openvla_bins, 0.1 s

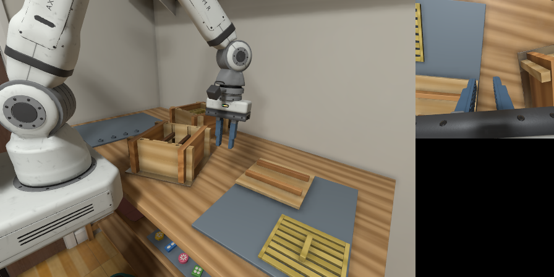R 48 11 582, -7 94 33, -90 -20 39, 26. Base. Camera 413, 2 -92 -39

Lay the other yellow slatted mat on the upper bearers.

141 140 117 129 132 130 60 128 128 128
